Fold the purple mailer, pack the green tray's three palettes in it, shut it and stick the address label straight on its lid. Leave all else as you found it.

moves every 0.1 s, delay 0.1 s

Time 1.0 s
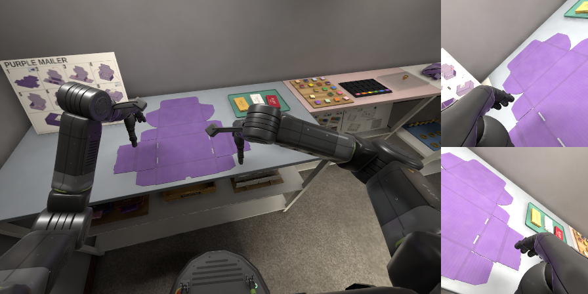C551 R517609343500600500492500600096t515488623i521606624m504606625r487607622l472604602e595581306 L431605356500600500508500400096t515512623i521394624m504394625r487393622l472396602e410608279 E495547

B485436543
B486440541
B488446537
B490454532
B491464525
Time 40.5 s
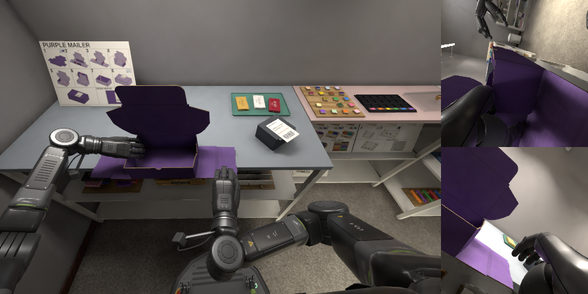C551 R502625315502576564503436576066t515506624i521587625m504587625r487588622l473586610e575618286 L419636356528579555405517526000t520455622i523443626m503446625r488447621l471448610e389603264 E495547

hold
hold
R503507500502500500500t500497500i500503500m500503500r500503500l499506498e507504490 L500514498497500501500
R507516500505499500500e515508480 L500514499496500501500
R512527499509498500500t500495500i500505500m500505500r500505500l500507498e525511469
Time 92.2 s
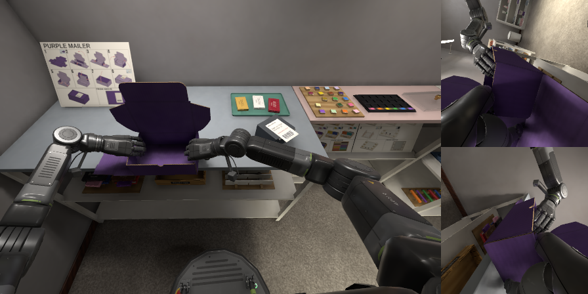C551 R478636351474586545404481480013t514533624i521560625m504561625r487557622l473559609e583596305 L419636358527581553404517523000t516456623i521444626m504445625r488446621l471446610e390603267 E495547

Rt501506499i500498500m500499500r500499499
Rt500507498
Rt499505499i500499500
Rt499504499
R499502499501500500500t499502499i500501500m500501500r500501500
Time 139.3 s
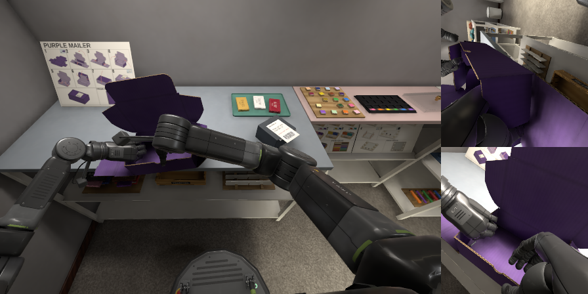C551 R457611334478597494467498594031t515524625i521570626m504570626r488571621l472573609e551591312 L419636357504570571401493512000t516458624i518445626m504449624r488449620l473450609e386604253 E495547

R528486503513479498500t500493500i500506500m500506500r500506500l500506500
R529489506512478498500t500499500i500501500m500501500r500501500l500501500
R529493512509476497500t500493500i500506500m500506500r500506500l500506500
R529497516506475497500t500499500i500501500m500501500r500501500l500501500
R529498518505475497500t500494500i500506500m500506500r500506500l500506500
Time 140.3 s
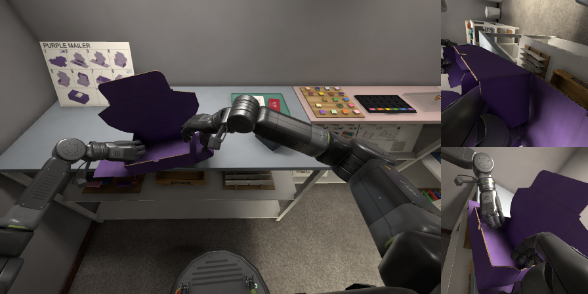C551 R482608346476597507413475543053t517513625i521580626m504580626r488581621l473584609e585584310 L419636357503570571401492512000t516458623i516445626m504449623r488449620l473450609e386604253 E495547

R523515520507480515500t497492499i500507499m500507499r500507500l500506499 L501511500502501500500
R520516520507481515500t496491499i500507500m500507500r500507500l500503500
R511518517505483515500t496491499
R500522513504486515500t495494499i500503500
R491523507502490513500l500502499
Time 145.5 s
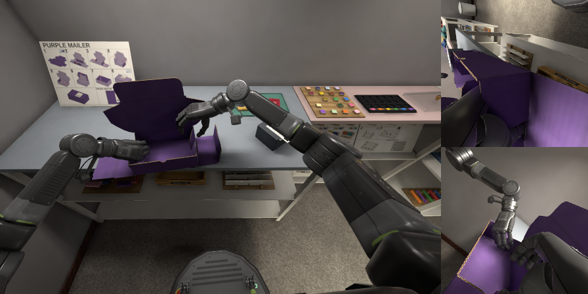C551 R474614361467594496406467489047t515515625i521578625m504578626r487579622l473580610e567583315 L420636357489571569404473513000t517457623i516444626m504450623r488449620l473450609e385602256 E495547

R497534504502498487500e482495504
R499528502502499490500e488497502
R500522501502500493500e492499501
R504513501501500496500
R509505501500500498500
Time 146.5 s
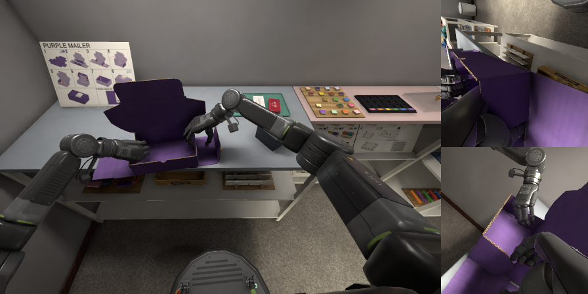C551 R481628363483598498402483486049t515515625i521578625m504580626r487579622l472580610e565583315 L420637357489571569404473513000t517457623i516444626m504450623r488449620l473450609e385602256 E495547

R505486502t500497500m500501499r500502500
R503477501500501498500t500496500i500503500m500502499r500503500l500503500
R505473501
R513474500500502501500t500495500i500505500m500504500r500504500
R521478500500503505500t500497500i500503500m500501501r500501500l500502500
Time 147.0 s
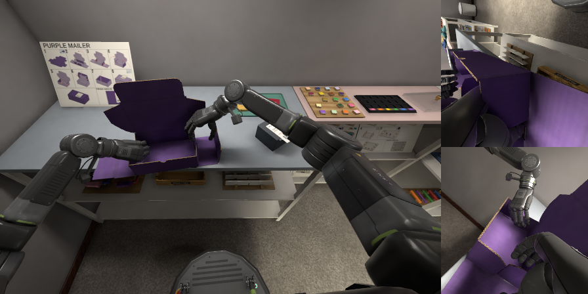C551 R485618363484599498402484487058t515510625i521583625m504584625r487585622l472586609e569579316 L420637357489571569404473513000t517457623i516444626m504450623r488449620l473450609e385602256 E495547

R526484499499503509500t500494500i500506500m500505501r500504500l500505499e533503492
R525492499498503511500t500497500i500502500m500502500r500502500l500503500
R517501500498502513500t500494500i500506500m500506500r500506500l500505498
R508511501498501514500t500497500i500503500m500503500r500503500l500502499
R503516501498500515500t500494500i500506500m500506500r500506500l500506498
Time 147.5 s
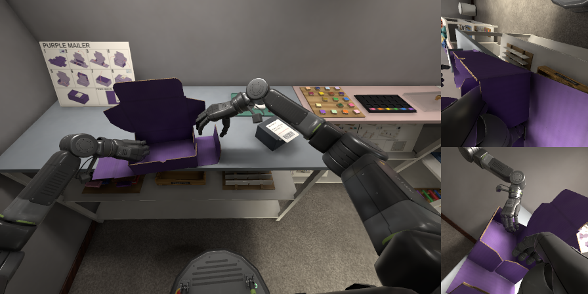C551 R494615363466594497406466492071t515504625i521590625m504590626r487591622l473590609e581584311 L420637357489571569405473513000t517457623i516444626m504450623r488449620l473450609e385602256 E495547

R502517501498500515500t500497500i500503500m500503500r500503500l499505498
R502517501499500515500t500494500i500506500m500506500r500506500l499507497
R501518500499500515500t500497500i500503500m500503500r500503500
R500520500499500516500t500494500i500506500m500506500r500506500l499507497
R499520500498500516500t500497500i500503500m500503500r500503500
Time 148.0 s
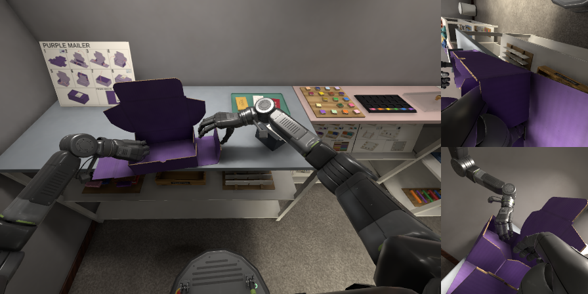C551 R494623363442582495419442493085t515497625i521597626m504596626r487597622l473594607e580596305 L420637357489571569405473513000t517457623i516444626m504450623r488449620l473450609e385602256 E495547

R498518500499500513500t500496500i500504500m500504500r500504500l499506497
R498514500499500510500
R498508500499500506500i500501500
R499503500
R500500500500500500500
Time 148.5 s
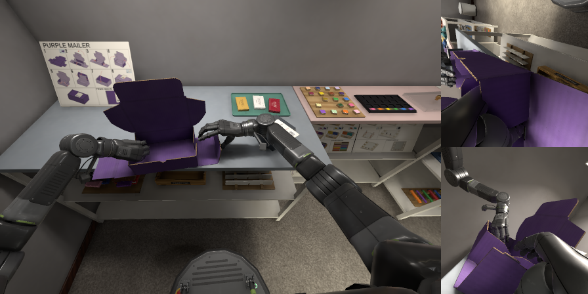C551 R493628363430572494429430494092t515493625i521600626m504600626r487601622l473597606e575602302 L420637357489571569405473513000t517457623i516444626m504450623r488449620l473450609e385602256 E495547

hold
hold
hold
R496500499
R493499498t501500499
R491498497
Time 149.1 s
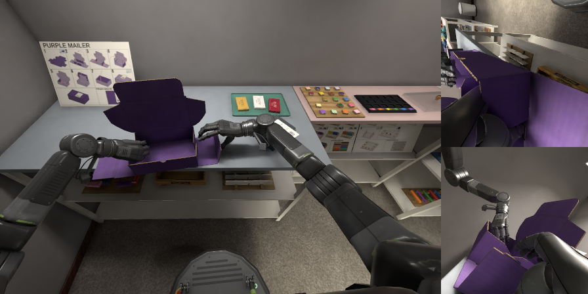C551 R492628362431572494428431494092t515494625i521600626m504600626r487601622l473597606e575602302 L420637357489571569405473513000t517457623i516444626m504450623r488449620l473450609e385602256 E495547

R492495498
R492490499e502496502
R492485499t501502501e504495503
R491482499e504495503
R488481498t501505502e501496502
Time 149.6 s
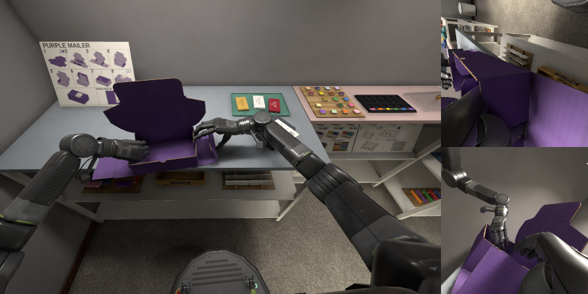C551 R488623362431572494428431494096t515489623i521600626m504600626r487601622l473597606e576601303 L420636357489571569405473513000t517457623i516444626m504450623r488449620l473450609e385602256 E495547

R485480498
R483482497t501509503
R481485496t501510503
R481489497t501512503
R485495498t502513503
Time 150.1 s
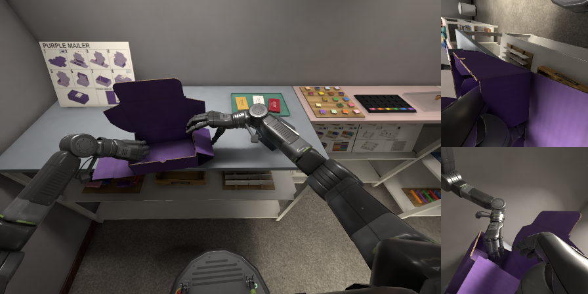C551 R483616361432573494427431494096t514488623i521600626m504600626r487601622l473597606e575599305 L420637357489571570405473513000t517457623i516444626m504450623r488449620l473450609e385602256 E495547

Rt502513503
Rt501514503
Rt501515503
Rt501515503
Rt501515503
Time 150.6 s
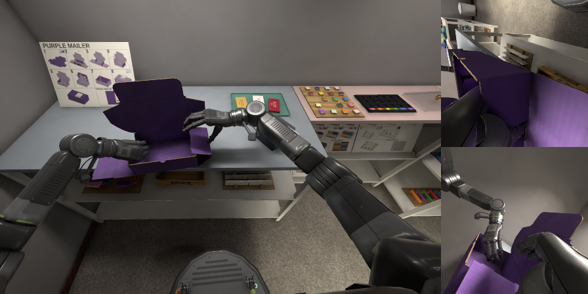C551 R481614361432573495427432494094t515491624i521600626m504600626r487601622l473597606e574598306 L419637357489571570405473513000t517457623i516444626m504450623r488449620l473450609e385602256 E495547

hold
hold
Rt501512502
hold
hold
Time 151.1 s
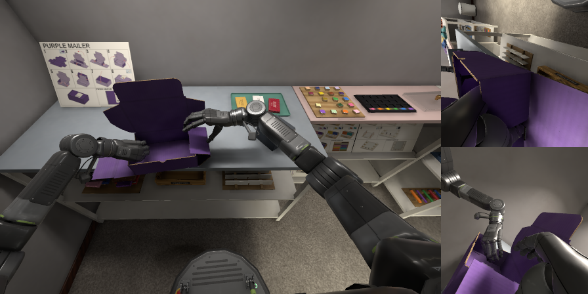C551 R481614361433574495427432494091t515495625i521600626m504600626r487601622l473597606e574598306 L419637357489571570405473513000t517457623i516444626m504450623r488449620l473450609e385602256 E495547

hold
hold
R493505498500500500500t500505501i500498500m500498500r500499500l500501500
R493505498500500498500t500504501m500499500r500494500l500499501
R492505498500500496500t500507501i500497501m500499500
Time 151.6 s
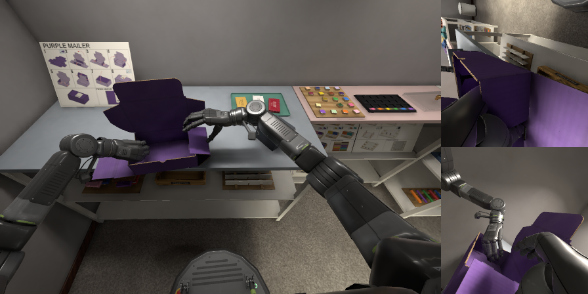C551 R481614361435576495425435494090t515494625i521599626m504599626r487599622l473598606e574597306 L420636357489571570405473513000t517457623i516444626m504450623r488449620l473450609e385602256 E495547

R491504498500500494500t500507501
R490504498500500493500
R489504498501499493500
R489504498501499493500i500499500
R489504498501499492500
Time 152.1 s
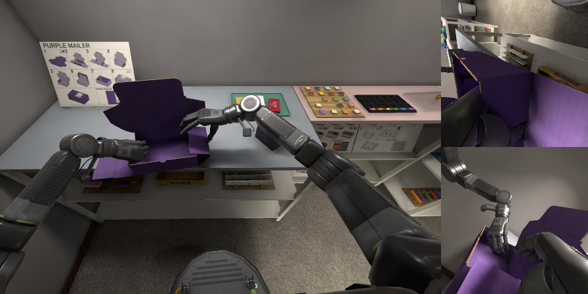C551 R479614360445583496417444493090t514493624i521597627m504599626r487595622l473595607e574593309 L420636357489571570405473513000t517457623i516444626m504450623r488449620l473450609e385602256 E495547

R490504499500499492500t501508502
R490505499500499492500e494488507
R490505499500500492500
R490504499501500492500
R490504498501499492500
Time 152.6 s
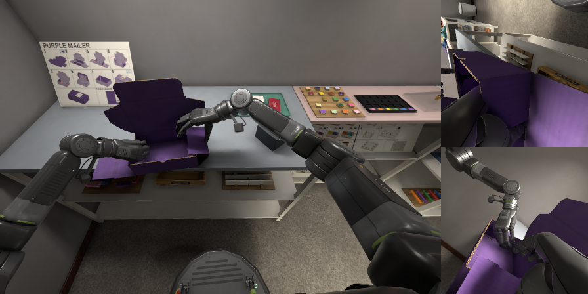C551 R475615360460592496409460492090t514493624i521596626m504599626r487595622l473595607e571586313 L420636357489571570405473513000t517457623i516444626m504450623r488449620l473450609e385602256 E495547

R490505498501499492500
R491505499500499491500
R491505499501499491500
R491505499501499491500
R492506499501499492500
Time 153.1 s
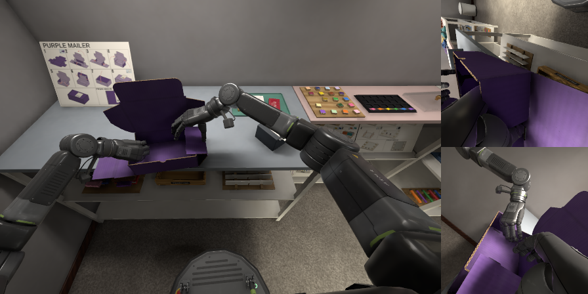C551 R473617359476597498404476489090t514493624i521596626m504599626r487595622l473595607e566580316 L420636357489571570405473513000t517457623i516444626m504450623r488449620l473450609e385602256 E495547

R492505499501500493500
R493504499501500494500
R495503499500500496500
Rt500509502m500499500
Rt501510502i500499500
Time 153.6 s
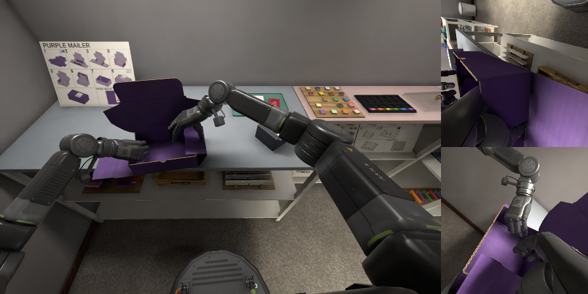C551 R471618359486599499402486489089t514493624i521596626m504599626r487595622l473595607e562576318 L420636357489571570404473513000t517457623i516444626m504450623r488449620l473450609e385602256 E495547

Rt501511502
Rt501512502i500498500m500499500
Rt501514502i500498500m500498500
Rt501515502i500497500l499501500
Rt501516501m500498500
Rt501517501i500497500m500498500r500499500l499500500
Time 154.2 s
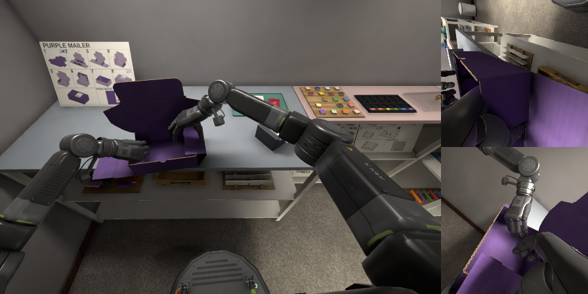C551 R471617359486599499402486489084t514496625i521593627m504597626r487595622l473595607e562576318 L420637357489571570405473513000t517457623i516444626m504450623r488449620l473450609e385602256 E495547

Rt501517501i500497500m500497500r500498500
Rt501518501i500496500m500496500l500498501
Rt501519500i500495500m500496500r500497500
Rt501520500i500495500m500496500l500498501
Rt501521499i500495500m500496500r500497500l500497501
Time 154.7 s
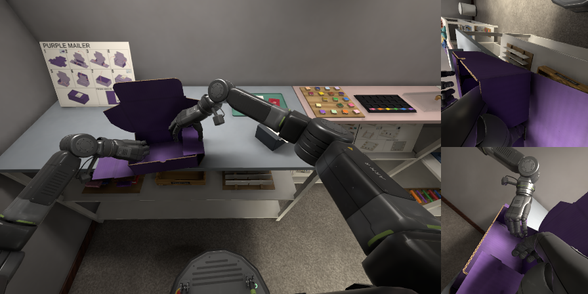C551 R471617359486599499402486489073t515503625i521588627m504593625r487593622l472594607e561576318 L420637357489571570405473513000t517457623i516444626m504450623r488449620l473450609e385602256 E495547

R498507500t501521498i500494499m500495499r500496500l500496501
Rt501520497i500493499m500494499r500494500l500495501
Rt501521495i500489498m500490499r500490500l500491501
Rt501524494i500487498m500488499r500489500l500489500
R499501501500500502500t501518495i500486498m500486499l500492500
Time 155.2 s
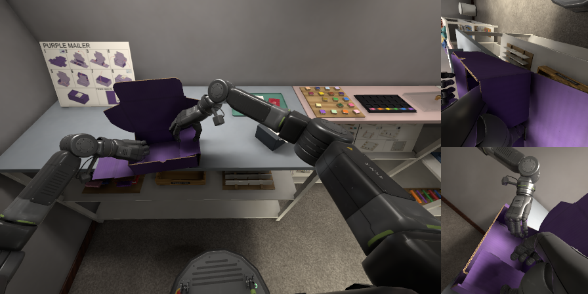C551 R471618359486599498402486489033t516530622i521575625m504582624r487583622l472585609e561577318 L420636357489571570404473513000t517457623i516444626m504450623r488449620l473450609e385602256 E495547

Rt499484503i500504501m500497501
Rm500501501
hold
Rt499489501i500503500
Rt499490501
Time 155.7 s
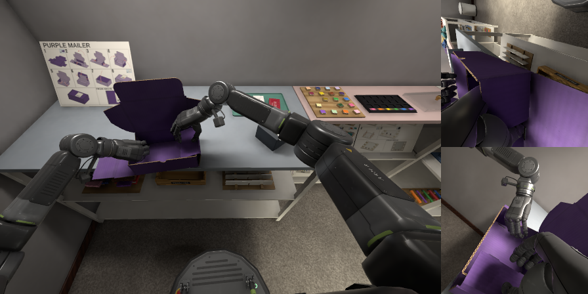C551 R471618359484599498402484489036t516525623i521576626m504576625r487577622l472579609e562577318 L420636357489571570404473513000t517457623i516444626m504450623r488449620l473450609e385602256 E495547

Rt499490501
R502503502500500495500t499489501
R501504502501500489500t499488501i500501500m500501500l500501500
R500504502502500484500t499486501
R500505502502500481500t498485501i500501500r500501500
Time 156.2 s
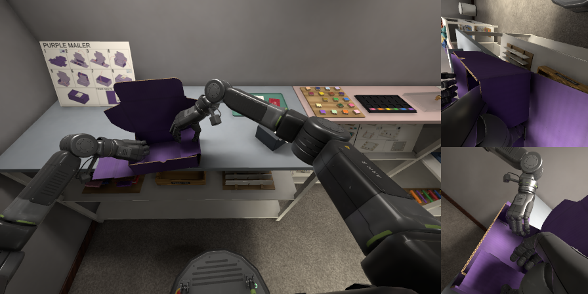C551 R471618359496600500401496489041t516521623i521577625m504577625r487577622l472580609e558573319 L420636357489571570404473513000t517457623i516444626m504450623r488449620l473450609e385602256 E495547

R501505503502500480500t498485501i500502500m500501500r500502500l500501500
R502506504502500480500t498486501m500502500l500502500e472479502
R503504503502500487500t499488500i500504500m500504500r500504500l500504500
R503501502t500498500i500504500m500505500r500504500l500504500
R505500501500500501500t501504500i500505500m500505500r500505500l500503500
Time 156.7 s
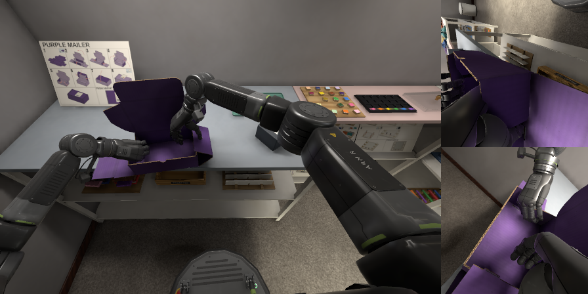C551 R472620360520598502403521489063t514503624i521581625m504581625r487581622l473583609e548565320 L420636357489571569404473513000t517457623i516444626m504450623r488449620l473450609e385602256 E495547

R506501501t501504500i500506500m500506500r500506500l500506500
R506501501500500503500t501503500m500504500
R505501501500500503500l501501500
R505501501499500506500l501500500
R505503501499500510500t501501500l499500500
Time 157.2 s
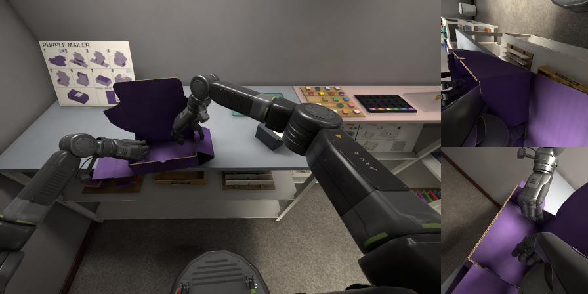C551 R474620360515599502402515489065t515507624i521586625m504586625r487587622l473588609e553567320 L420636357489571569404473513000t517457623i516444626m504450623r488449620l473450609e385602256 E495547

R505505501498500515500l499501500
R505506500498500518500r500499500l499499500
R505506501497500520500t500501500
R504506501497500520500i500499500
R503506501497500520500
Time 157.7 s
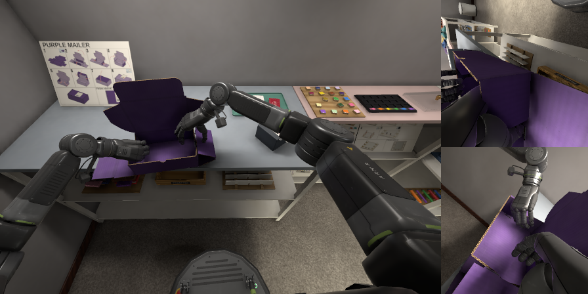C551 R476622361486599499402486489068t515504624i521586625m504586625r487586622l472588609e564578317 L420636357489571570405473513000t517457623i516444626m504450623r488449620l473450609e385602256 E495547

R500506499497500521500m500499500
R498500500498500521500t500504500i500498500e510524488
R496498500498500520500t500509500i500496500m500497500r500498500l500499500
R493499500498499516500t501516499i500492500m500495500
R490501499498498510500t501521498i500489499m500493499l500499500
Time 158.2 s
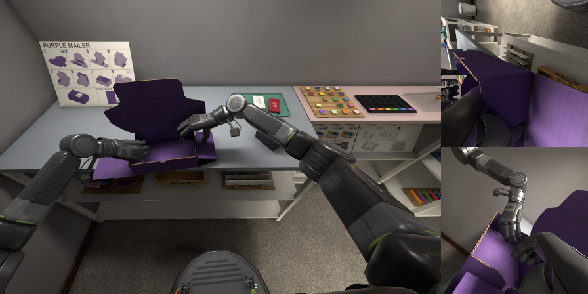C551 R474622360457590496410457490059t515510624i521583625m504585625r487585622l472587609e568588313 L420637357489571570405473513000t517457623i516444626m504450623r488449620l473450609e385602256 E495547

R490501499t500496500i500502500m500501500
hold
R499500500500500501500t499483501m500504501
Rt499488500
hold
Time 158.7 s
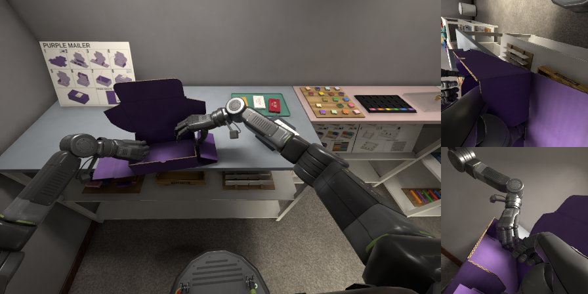C551 R471622360452587494413451489060t515509624i521583625m504584625r487584622l472587609e565591311 L420637357489571570404473513000t517457623i516444626m504450623r488449620l473450609e385602256 E495547

Rt500494500
Rt500497500
Rt500499500
hold
Rt500501500
